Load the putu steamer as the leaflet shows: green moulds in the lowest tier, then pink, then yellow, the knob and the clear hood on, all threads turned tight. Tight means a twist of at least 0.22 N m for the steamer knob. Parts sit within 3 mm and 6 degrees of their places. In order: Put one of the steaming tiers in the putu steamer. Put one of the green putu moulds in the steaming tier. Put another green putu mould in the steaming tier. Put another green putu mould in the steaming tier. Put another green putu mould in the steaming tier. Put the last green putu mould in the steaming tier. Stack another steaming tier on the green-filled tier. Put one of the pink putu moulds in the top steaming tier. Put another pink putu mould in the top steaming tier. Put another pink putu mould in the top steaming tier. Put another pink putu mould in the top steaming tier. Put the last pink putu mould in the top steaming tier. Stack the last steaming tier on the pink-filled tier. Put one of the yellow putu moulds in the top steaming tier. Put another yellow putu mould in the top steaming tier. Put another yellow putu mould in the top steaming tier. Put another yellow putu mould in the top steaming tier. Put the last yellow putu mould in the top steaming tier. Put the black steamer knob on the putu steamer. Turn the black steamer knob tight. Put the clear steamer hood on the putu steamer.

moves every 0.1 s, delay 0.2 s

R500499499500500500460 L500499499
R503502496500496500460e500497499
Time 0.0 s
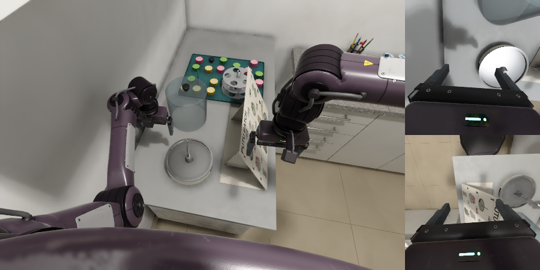C556 R549629318500600500401500512110e610539282 L455663361500600500599500488110e454617276 E507556

R508506492500490500460e504495495
R515512486500481500500e509497490
R523518481501472500460e515501483
R528521477501466500462
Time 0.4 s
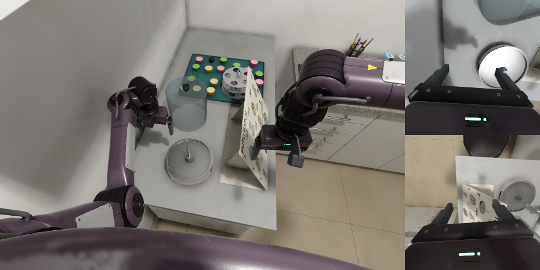C556 R552631316500600500400500501088e611538281 L456663361500600500599500488110e454617276 E507556

R530521475500464500500 L500499498
R531520475500463500500
R531520475500463500500
R530519475500464500500
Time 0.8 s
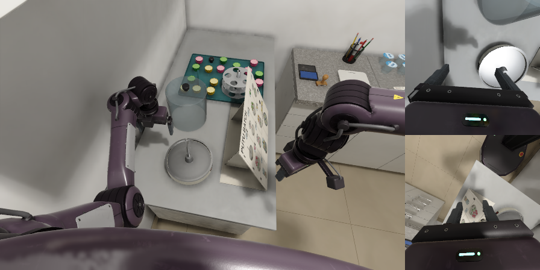C556 R564641306500600500413500451042e619540271 L455663361500600500599500488110e454617277 E507556

R531517474500464499500e518518462
R532515475500463499500e516519458
R533514474500463500500e513514456
R533512475500464499500e509511455
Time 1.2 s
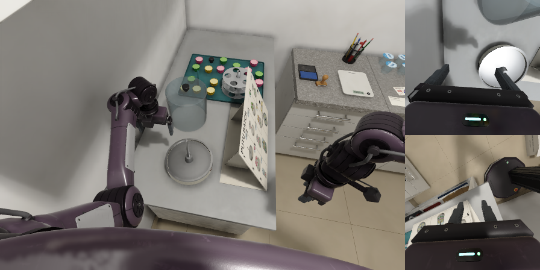C556 R579650295500600500453500412042e628547254 L455663361500600500599500488110e453617277 E507556

R534510475500464498500
R534509475501464495500
R533507476502464491500
R533505476503464489500
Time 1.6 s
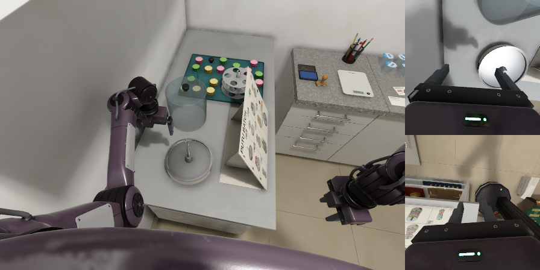C556 R594655285501600500507500400042e632552233 L455663361500600500599500488110e453617277 E507556

R534503476505465490500
R533500476506466491500e485489441
R532498477507466491500e482475449
R533497478508466492500e479463459
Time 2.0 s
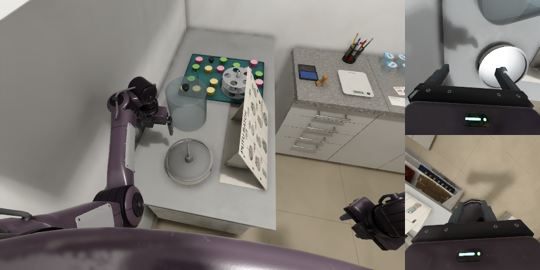C556 R610657274513599511557501418042e630553210 L455663361500600500599500488110e453617277 E507556

R534494480509466493500e477462465
R534490480511465494500e475468469
R533489480512464496500
R531488480511465498500
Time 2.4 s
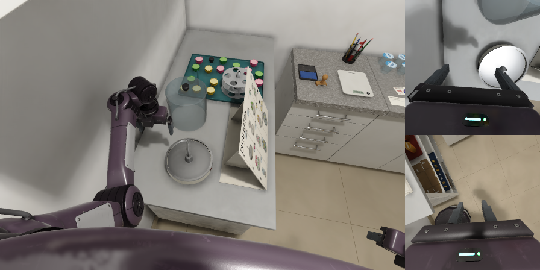C556 R625656265514594530590500457042e620539191 L455663362500600500599500488110e453617278 E507556

R529486480511467499500
R524486484510472500500
R517490489507480501500e502499503
R508494494504488501500e503501503
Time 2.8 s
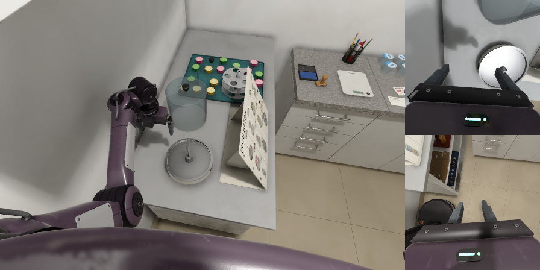C556 R640650256496587549600500508042e613530185 L455663362500600500599500488110e453617278 E507556

R502497497e502500502
Re501501500
hold
hold
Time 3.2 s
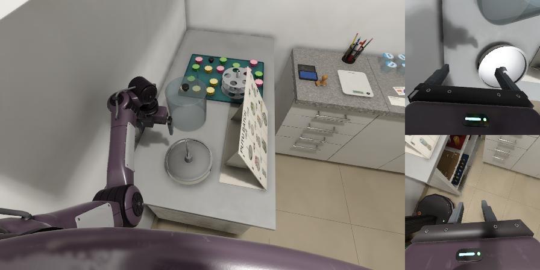C556 R643648254488585552597500523042e613529186 L455663362500600500599500488110e453617278 E507556

B499498502
B496491507
B493482515
B489472522
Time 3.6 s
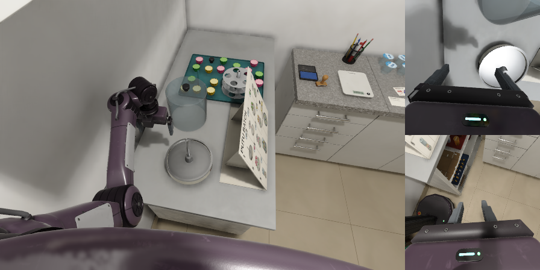C556 R644648254488585552597500523042e614529185 L455663362500600500599500488110e453617278 E507556

B486464529
B483458534
B482452538
B481448541
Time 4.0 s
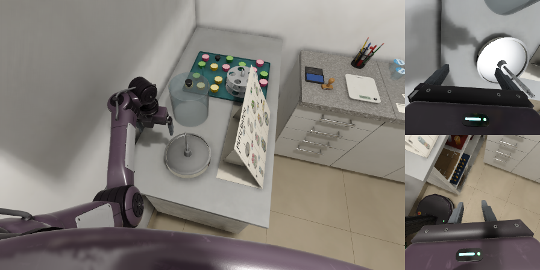C556 R644648254488585552597500523042e612529185 L456663362500600500599500488110e453617279 E507556

B480447543
B480448543
B481449542
B482452539
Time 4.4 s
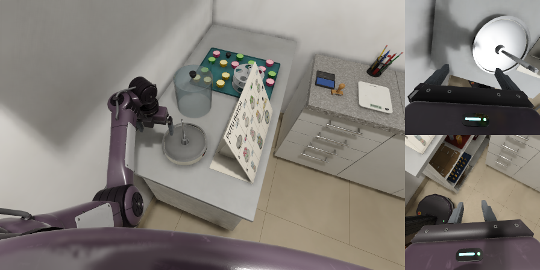C556 R643648254488585552597500523042e610529185 L455663362500600500599500488110e451617280 E507556

B484458534
B486465529
B489473523
B493481515
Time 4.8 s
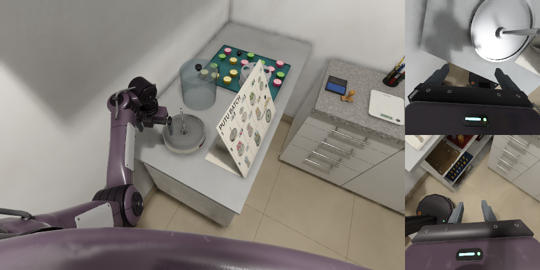C556 R643649255487585552597500523042e610529186 L455663362500600500599500488110e450617280 E507556

B496491507
B499497503
B500497504
B499493509
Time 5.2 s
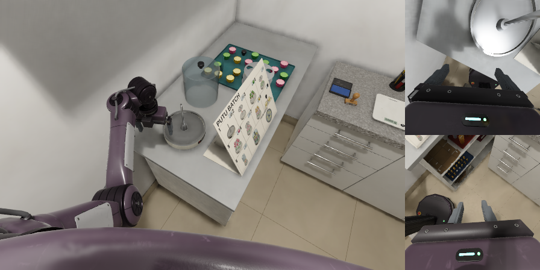C556 R642648255488585552597500523042e612529186 L454663362500600500599500488110e451617279 E507556

B498489513
B498485517
B498482521
B498478526
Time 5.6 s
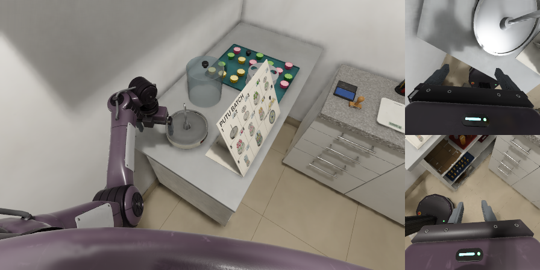C556 R644648254488585552597500523042e614529184 L456663362500600500599500488110e453617278 E507556

B497475530
B497472534
B497469537
B497466540
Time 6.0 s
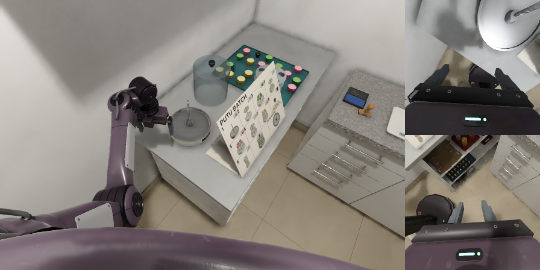C556 R643648254488585552597500523042e612529184 L455663362500600500599500488110e452617279 E507556

L500499499 B497463544
B496460548
B496458551
B496455553
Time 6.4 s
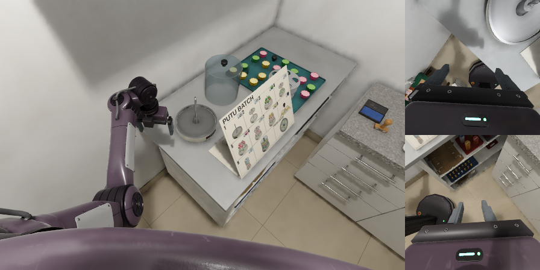C556 R644648254488585552597500523042e611529184 L456663362500600500599500488110e452617279 E507556

B496453556
B496451559
B497448562
B497446564
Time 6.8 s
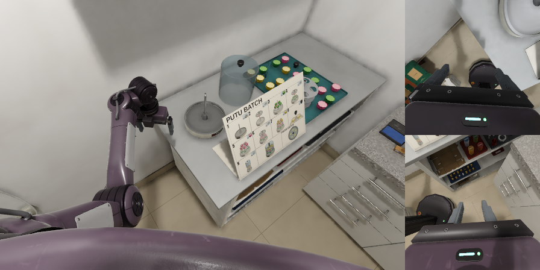C556 R643648254488585552597500523042e610529184 L455663362500600500599500488110e452617280 E507556

B496445565
R499499500 B496444567
B496443569
B496442569
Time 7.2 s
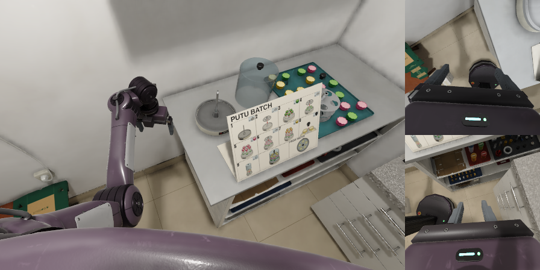C556 R643648254488585552597500523042e610529184 L455663362500600500599500488110e451617280 E507556

B496441570
B496440571
B496440572
B496440572
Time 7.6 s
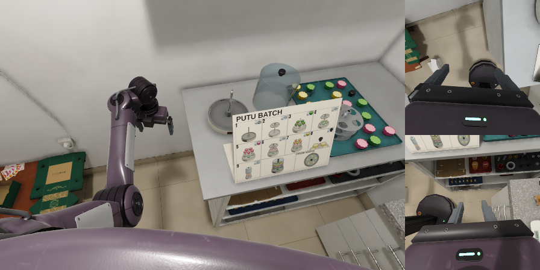C556 R643648255488585552597500523042e610529184 L455663362500600500599500488110e451617281 E507556

B496440572
B496440571
B496441571
B496442570
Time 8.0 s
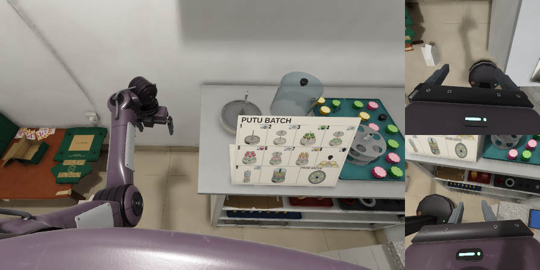C556 R643648255488585552597500523042e609529184 L455663362500600500599500488110e451617281 E507556

B496443568
B496444567
B496445566
B496446564
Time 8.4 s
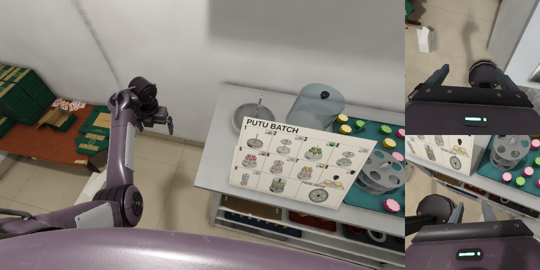C556 R643648255488585552597500523042e610529184 L455663362500600500599500488110e451617280 E507556

B496448561
B496451559
B496453557
B496455554
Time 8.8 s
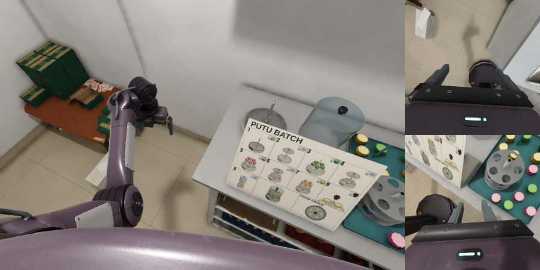C556 R643648255488585552597500523042e610529184 L455663362500600500599500488110e451617280 E507556

B497457551
B497460548
B496462545
B496465541
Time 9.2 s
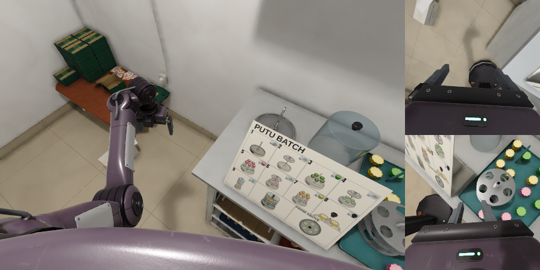C556 R643648255488585552597500523042e610529184 L455663362500600500599500488110e451617280 E507556

B497469538
B498472534
B498475530
B497478526
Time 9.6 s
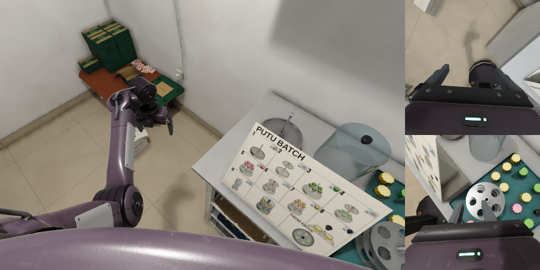C556 R643648255488585552597500523042e611529185 L455663362500600500599500488110e451617279 E507556

B498482522
B498485518
B498489513
B499492509
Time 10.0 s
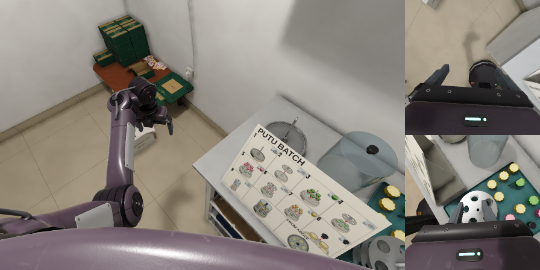C556 R643648254488585552597500523042e613529185 L455663362500600500599500488110e452617278 E507556

B500496505
hold
hold
hold
